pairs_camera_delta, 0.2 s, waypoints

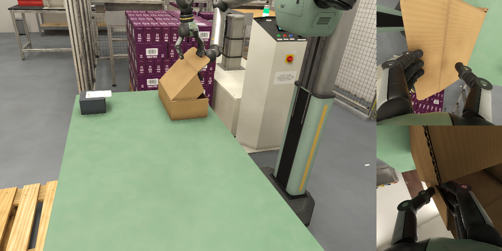R -39 -272 1464, -70 54 -47, 65 22 -73, 0, tips 0 -17 144, 23 0 146, 0 0 146, -23 1 147. L 11 -329 1267, 11 85 51, -95 24 -20, 65, tips 0 43 145, 23 -40 147, 0 -40 147, -23 -40 147. Base. Camera 587, 4 -88 -48

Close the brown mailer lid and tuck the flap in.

R: position x=+0 y=-1 z=-2 rotation rx=-0.4 ry=-0.1 rz=+0.0 thumb thumb_x=+0 thumb_y=+4 thumb_z=-1 index index_x=+0 index_y=+1 index_z=+0 middle middle_x=+0 middle_y=-7 middle_z=-4 ring ring_x=+0 ring_y=-8 ring_z=-4 | L: position x=+7 y=+10 z=+9 rotation rx=+0.7 ry=+0.2 rz=-1.5 grip=-1 thumb thumb_x=+0 thumb_y=+0 thumb_z=+0 index index_x=+0 index_y=+0 index_z=+0 middle middle_x=+0 middle_y=+0 middle_z=+0 ring ring_x=+0 ring_y=-1 ring_z=+0 | base forward=+0 left=+0 turn_left=+0.0
